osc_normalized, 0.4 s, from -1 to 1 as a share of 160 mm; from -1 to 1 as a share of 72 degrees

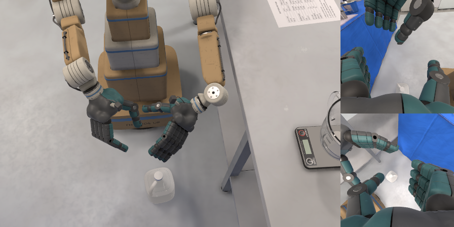R 668 -17 835, 40 42 -82, 71 -70 0, 75, tips 0 -52 180, 43 49 184, 14 49 184, -14 49 184, -43 49 184. L 640 76 771, 21 -86 -47, -98 -18 -10, 156, tips 0 104 176, 43 -101 179, 14 -101 179, -14 -101 179, -43 -101 179. Camera 1162 98 1852, -48 4 -88, 9 100 -1

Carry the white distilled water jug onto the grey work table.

[0.000, 0.000, -0.223, 0.000, 0.000, 0.000, 0.03, 0.000, 0.000, 0.000, 0.000, 0.000, 0.000, 0.000, 0.000, 0.000, 0.000, 0.000, 0.000, 0.000, 0.000, 0.000, -0.001, 0.003, -0.220, 0.000, 0.000, 0.000, -1.00, 0.000, 0.000, 0.000, 0.000, 0.000, 0.000, 0.000, 0.000, 0.000, 0.000, 0.000, 0.000, 0.000, 0.000, 0.000]
